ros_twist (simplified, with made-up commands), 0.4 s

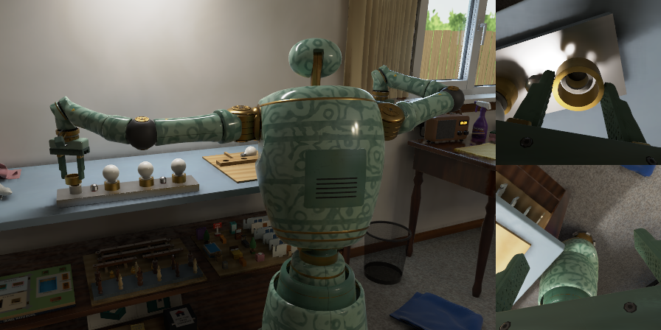R 459 -369 171, 0 1 -100, -33 -94 -1, 110. L 169 784 92, 1 0 -100, 27 96 0, 49. Base. Camera -1224 400 522, 95 -13 -28, -13 -99 1

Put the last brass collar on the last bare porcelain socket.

right_twist: {linear: {x: 0.000, y: 0.000, z: 0.000}, angular: {x: 0.00, y: 0.00, z: 0.00}}
right_gripper: {position: 0.110}
left_twist: {linear: {x: 0.011, y: -0.004, z: -0.010}, angular: {x: 0.02, y: -0.01, z: 0.00}}
left_gripper: {position: 0.039}
cmd_vel: {linear: {x: 0.000, y: 0.000}, angular: {z: 0.000}}
